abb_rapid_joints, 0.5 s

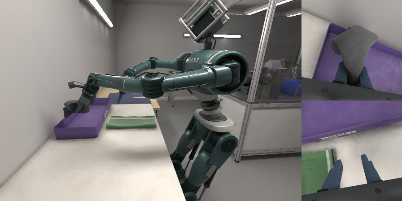R joints 92 49 -102 105 66 -66 63, 535 -217 962, 41 0 -91, 0 -100 0, 40. L joints 81 7 -81 46 66 -53 48, 723 22 996, 57 -24 -78, 0 -96 29, 15. Torso joints 431. Base. Camera 433 793 1276, -12 -95 -30, -99 12 1
T_ROB_R: MoveAbsJ [91.9,49.0,-102.5,105.0,66.4,-66.3,62.6], vmax, fine, tool0;
T_ROB_R: g_MoveTo 39.8;
T_ROB_L: MoveAbsJ [81.4,6.6,-80.7,46.0,65.7,-53.2,48.4], vmax, fine, tool0;
T_ROB_L: g_MoveTo 15.0;
Set_torso [431.3];
Set_base [0.0,0.0,0.0];

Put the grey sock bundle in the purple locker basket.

T_ROB_L: MoveAbsJ [74.1,-1.1,-80.0,31.5,63.7,-42.9,43.0], vmax, fine, tool0;
T_ROB_L: g_MoveTo 8.3;
